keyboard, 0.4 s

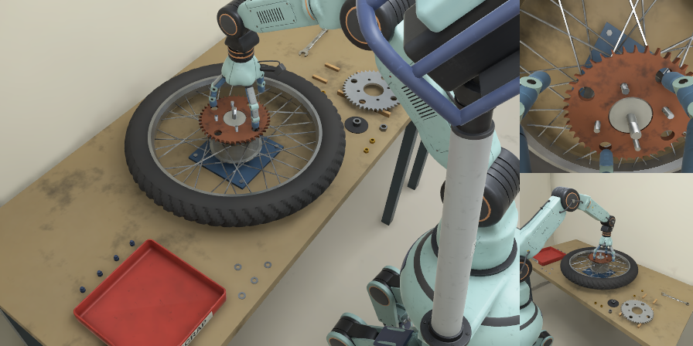R -48 935 1048, 0 100 0, -59 1 -81, 133, tips 0 -75 147, 64 38 146, -64 37 147. Base. Camera 1083, -1 75 66, 100 1 0

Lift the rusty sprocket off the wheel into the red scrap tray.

> a1 f18 x1
